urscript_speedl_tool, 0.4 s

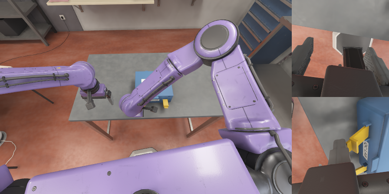R -21 606 274, 19 92 34, -3 -34 94, 0. L -223 513 269, 0 100 0, 100 0 3, 94. Base. Head -10 60. Camera 676, 0 86 50, 100 0 0

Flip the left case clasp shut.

speedl(in_tool([-0.005, 0.071, -0.022, 0.00, 0.00, 0.00]), a=5) # right
rq_move(255) # right
speedl(in_tool([0.000, 0.000, 0.000, 0.00, 0.00, 0.00]), a=5) # left
rq_move(0) # left
set_base([0.000, 0.000, 0.000])
set_head([0.00, 0.00])
